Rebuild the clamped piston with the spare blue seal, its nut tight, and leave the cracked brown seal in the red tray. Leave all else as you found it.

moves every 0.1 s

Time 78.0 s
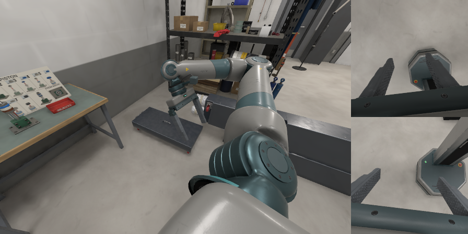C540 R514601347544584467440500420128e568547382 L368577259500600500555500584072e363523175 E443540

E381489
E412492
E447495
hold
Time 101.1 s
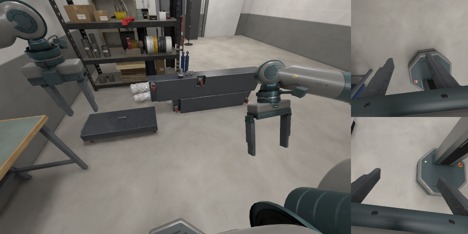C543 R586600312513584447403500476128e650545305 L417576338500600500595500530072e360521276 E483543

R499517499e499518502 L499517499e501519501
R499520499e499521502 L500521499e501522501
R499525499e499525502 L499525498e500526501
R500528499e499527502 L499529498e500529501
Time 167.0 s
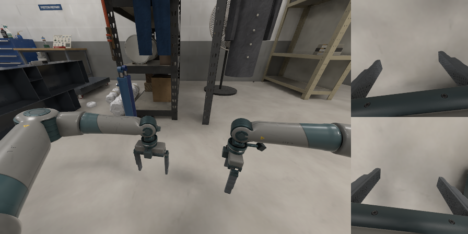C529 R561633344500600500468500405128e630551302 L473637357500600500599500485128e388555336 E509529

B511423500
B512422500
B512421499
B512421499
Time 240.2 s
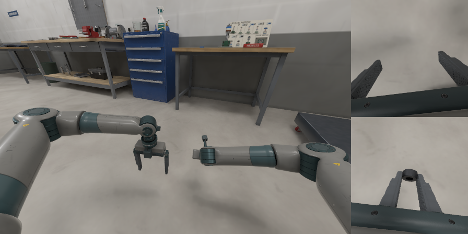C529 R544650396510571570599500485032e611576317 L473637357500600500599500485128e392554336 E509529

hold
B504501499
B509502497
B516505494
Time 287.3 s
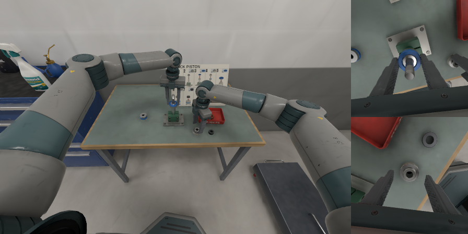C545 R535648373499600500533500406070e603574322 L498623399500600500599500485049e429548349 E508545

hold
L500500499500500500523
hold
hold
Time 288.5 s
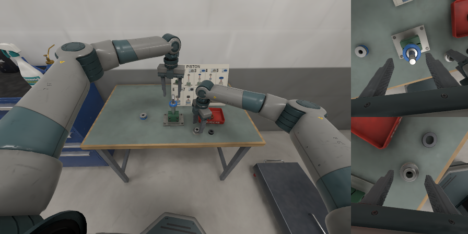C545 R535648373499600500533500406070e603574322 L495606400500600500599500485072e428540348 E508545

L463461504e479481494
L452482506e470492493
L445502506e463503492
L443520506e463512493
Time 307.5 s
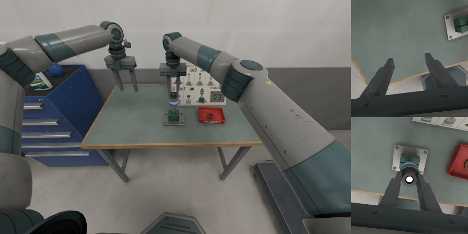C545 R498607400500600500600500503033e551546332 L438597397500600500599500485070e385536331 E508545

hold
R502501498500511500500
R502501498500524500500
R502501498500543500500
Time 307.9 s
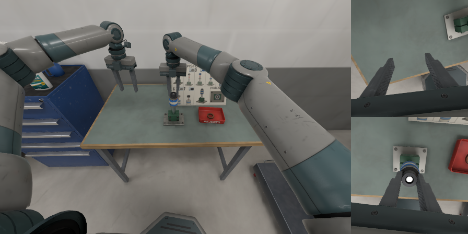C545 R498607400500600500599500488033e551546332 L438597397500600500599500485070e385536331 E508545

R502501498500556500500
R502501498500565500500
R501501498500569500500
R501501498500570500500
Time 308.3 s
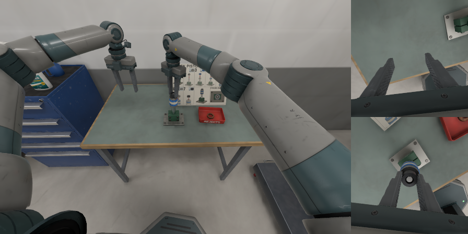C545 R498607400500600500566500425033e551546332 L438597397500600500599500485070e385536331 E508545

R501501498500570500500
R501501498500570500500
R501501498500570500500
R501501498500570500500
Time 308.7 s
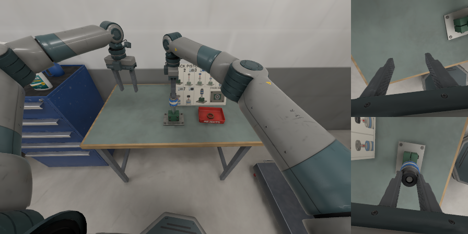C545 R498607400500600500492500400033e551546332 L438597397500600500599500485070e385536331 E508545

R501501498500570500500
R502501498500570500500
R502501498500570500500
R502501498500570500500
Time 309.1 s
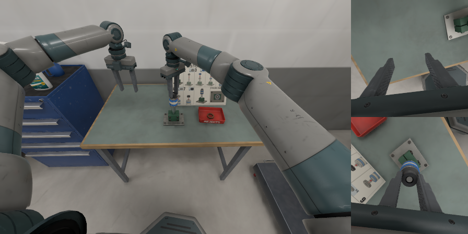C545 R498607400500600500423500436033e551546332 L438597397500600500599500485070e385536331 E508545

R502501498500570500500
R502501498500570500500
R502501498500570500500
R502501498500570500500
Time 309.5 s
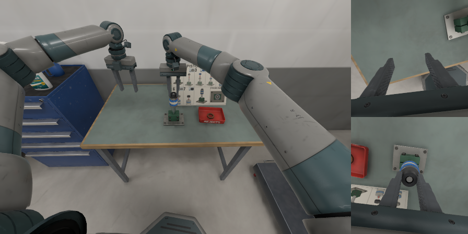C545 R499607400500600500401500510033e551546332 L438597397500600500599500485070e385536331 E508545

R502501498500570500500
R502501498500570500500
R502501498500571500500e493506500
R502501498500571500500
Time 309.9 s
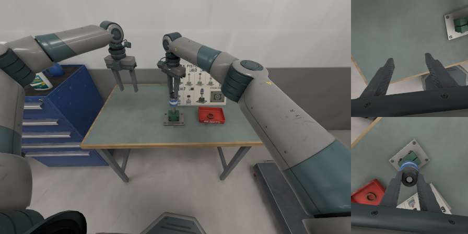C545 R498607400500600500438500579033e551546332 L438597397500600500599500485070e385536331 E508545

R502501498500570500500
R502501498500570500500
R502501498500568500500
R502501498500559500500
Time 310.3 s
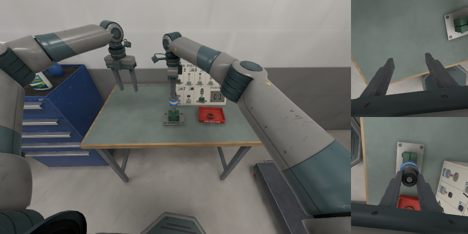C545 R498607400500600500512500599033e551547332 L438597397500600500599500485070e385536331 E508545

R502501498500547500500
R502501498500529500500
hold
hold
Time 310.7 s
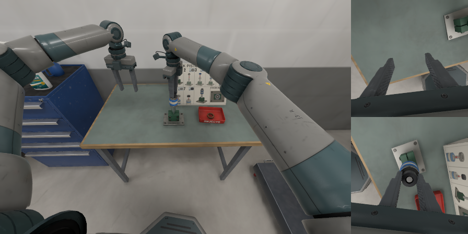C545 R498607400500600500543500590033e550547332 L438597397500600500599500485070e385536331 E508545

hold
hold
R502501498500490500511
R502501498500477500500
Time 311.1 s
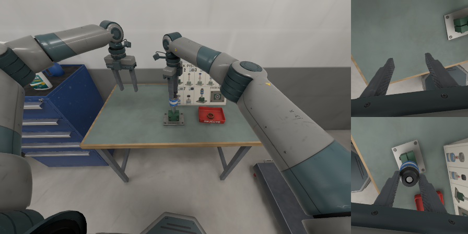C545 R499607400500600500539500592044e550547332 L438597397500600500599500485070e385536331 E508545

R502500498500458500500
R501498498500445500500
R501498498500436500500
R501498498501433500500
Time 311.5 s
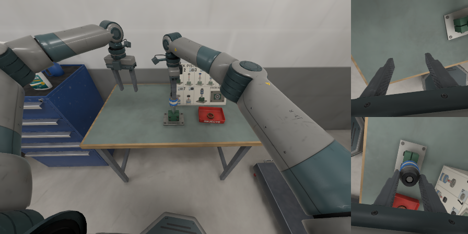C545 R499607399500600500479501598044e550547332 L438597397500600500599500485070e385536331 E508545

R501499498501432500500
R501499498501431500500
R501499498500431500500
R501498498500431500500
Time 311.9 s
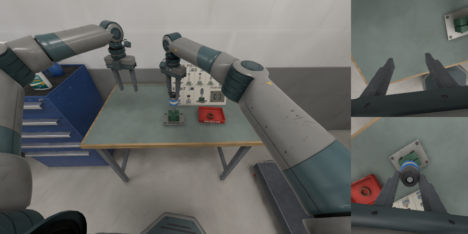C545 R499607399500600500415500553044e551547332 L438597397500600500599500485070e385536331 E508545

R501498498500432500500
R501498498500432500500
R501499498500432500500
R501499498500431500500
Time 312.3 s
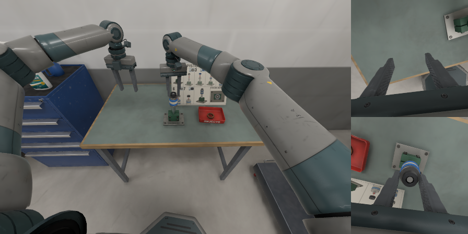C545 R499607399500600500403500477044e551546332 L438597397500600500599500485070e385536331 E508545

R501499498500431500500
R501499498500431500500
R501499498500432500500
R501499498500432500500
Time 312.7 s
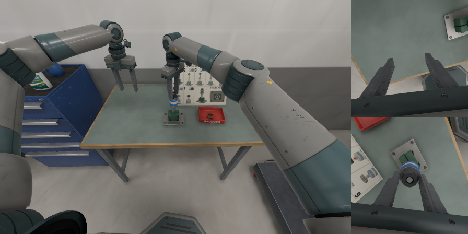C545 R499607399500600500448500415044e551546332 L438597397500600500599500485070e385536331 E508545

R501499498500432500500
R501499498500431500500
R501499498500431500500
R501499498499431500500
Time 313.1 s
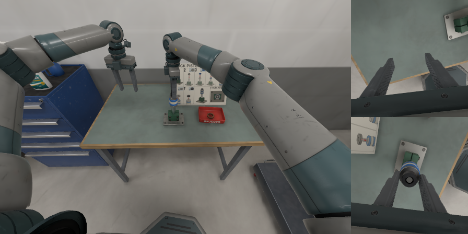C545 R499607399500600500524500403044e551546332 L438597397500600500599500485070e385536331 E508545

R501498498499432500500
R501498498500432500500
R501498497500431500500
R502499497500431500500
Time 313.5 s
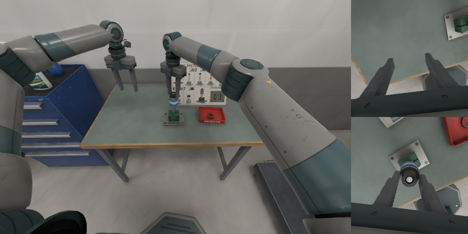C545 R499607399500600500586500449044e551546332 L438597397500600500599500485070e385536331 E508545

R501499498500431500500
R501499498500433500500
R501499498500443500500
R501499498500455500500
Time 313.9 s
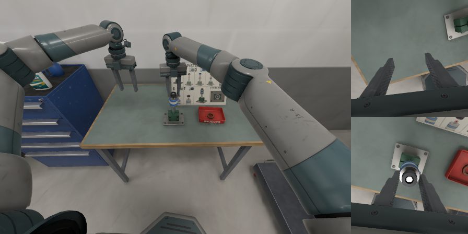C545 R498607399500600500598500520044e550546332 L438597397500600500599500485070e385536331 E508545

R502499498500473500500
R501499498500486500500
hold
hold
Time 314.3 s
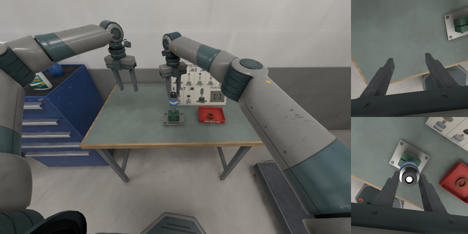C545 R498607399500600500593500537044e550546332 L438597397500600500599500485070e385536331 E508545

hold
R502499498500501500477
hold
hold
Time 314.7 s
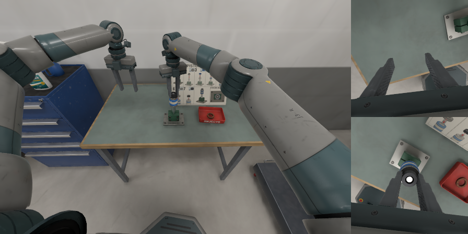C545 R499607399500600499593500536033e550545332 L438597397500600500599500485070e385536331 E508545

hold
R502499498500502500500
R502499498500511500500
R502499498500523500500
R502499498500541500500
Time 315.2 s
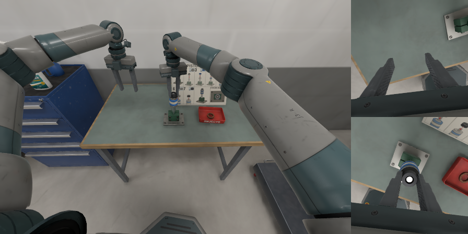C545 R499607399500600499598500522033e550546332 L438597397500600500599500485070e385536331 E508545

R502499498500555500500
R502499498500564500500
R502499498500567500500
R502499498500568500500
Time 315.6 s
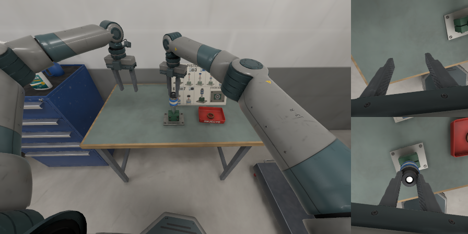C545 R498607399500600499588500453033e550545332 L438597397500600500599500485070e385536331 E508545

R502499498500569500500
R502499498500569500500
R502499498500569500500e496504500
R502499498500569500500
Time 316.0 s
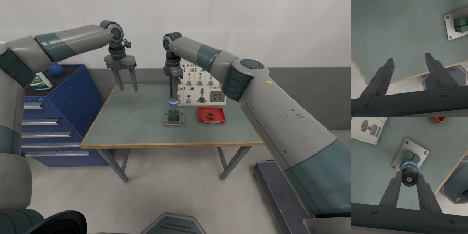C545 R498607399499600500528500404033e551546332 L438597397500600500599500485070e385536331 E508545

R502499498500569500500
R502499498500569500500
R502499498500568500500
R502499498500568500500
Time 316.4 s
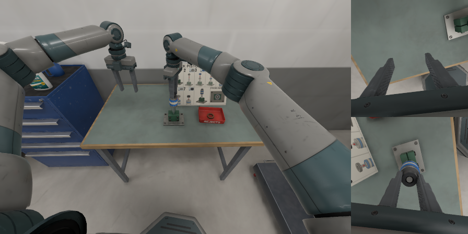C545 R498607399499600500452500412033e552547332 L438597397500600500599500485070e385536331 E508545

R502499498500568500500
R502499498500569500500
R502499498500569500500
R502499498500569500500
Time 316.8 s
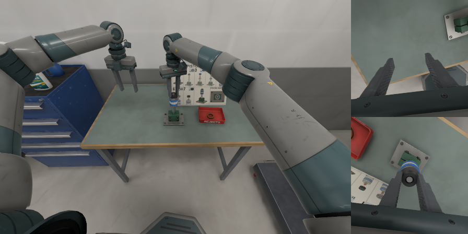C545 R499607399499600501404500472033e552547332 L438597397500600500599500485070e385536331 E508545

R502499498500569500500
R502499498500569500500e492505500
R502499498500569500500
R502499498500569500500
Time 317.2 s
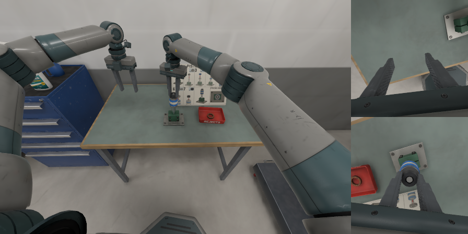C545 R499608399500600501413500549033e552548332 L438598397500600500599500485070e385536331 E508545

R502499498500568500500
R502499498500568500500
R502499498500568500500
R502499498500569500500
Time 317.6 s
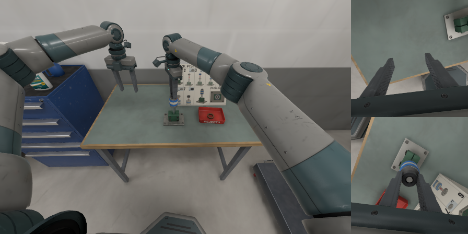C545 R499608399500600500473500596033e551548332 L438598397500600500599500485070e385536331 E508545

R502499498500567500500
R502499498500558500500
R502499498500545500500
R502499498500528500500
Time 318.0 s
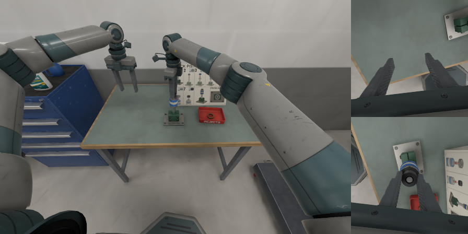C545 R499608399501600500535500594033e551548332 L438598397500600500599500485070e385536331 E508545

hold
hold
hold
hold
R502499498500489500511
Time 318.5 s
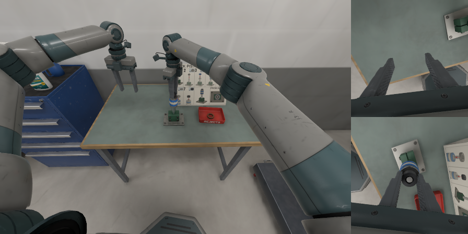C545 R499608399501600500542500591033e551548332 L438598397500600500599500485070e385536331 E508545

R502499498500476500500
R502499498500458500500
R500499498500444500500
R500498498500436500500
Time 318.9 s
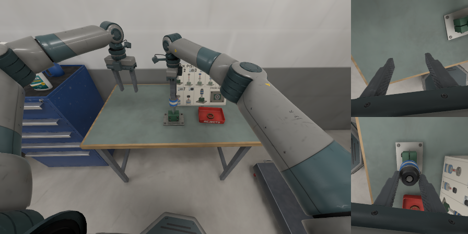C545 R499608399501600500505500600044e550548332 L438598397500600500599500485070e385536331 E508545

R500498498500433500500
R501498498500432500500
R501499498500432501500
R501499498500432501500
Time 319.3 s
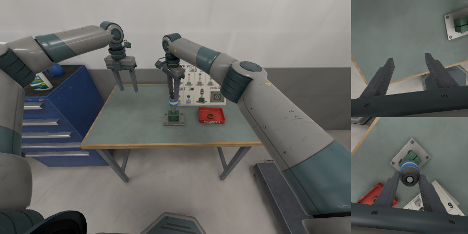C545 R499608399501600500433500574044e551547332 L438598397500600500599500485070e385536331 E508545

R501499498500432501500
R501499498500432500500
R501499498500431500500
R501499498500431500500
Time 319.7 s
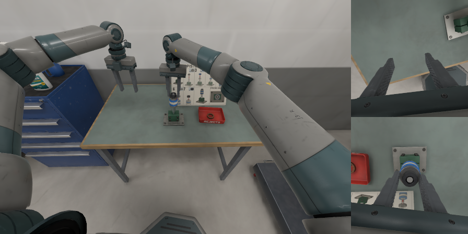C545 R499608399500600500400500505044e551547332 L438598397500600500599500485070e385536331 E508545

R501499498500432500500
R501499498500432501500
R501499498500432501500
R501499498500432501500
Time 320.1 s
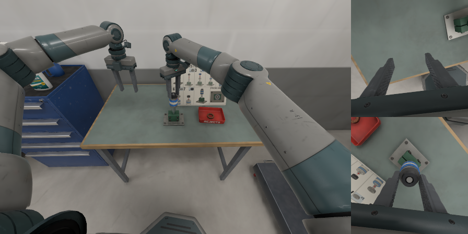C545 R498608399500600500426500433044e551547332 L438598397500600500599500485070e385536331 E508545

R501499498500432500500
R501498498501432500500
R501498498500432500500
R502499498500432500500
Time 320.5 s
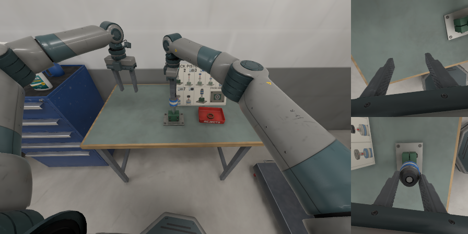C545 R498608399500600500495500400044e551547332 L438598397500600500599500485070e385536331 E508545

R502499498500432500500
R501499498500431500500
R501499498500431500500
R501499498500431500500
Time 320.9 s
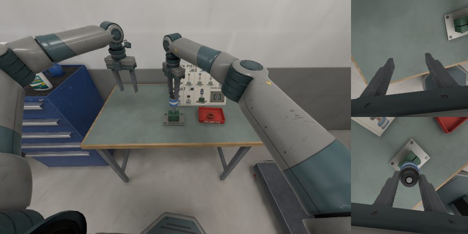C545 R499608400500600500568500426044e551546332 L438598397500600500599500485070e385536331 E508545

R501499498500432500500
R501499498500432500500
R501499498500434500500
R501499497500443500500
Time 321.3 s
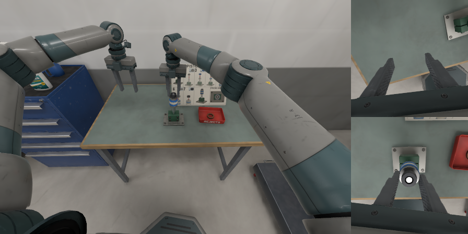C545 R499608400500600500600500496044e551546332 L438598397500600500599500485070e385536331 E508545

R501499498500455500500
R501499498500472500500
hold
hold
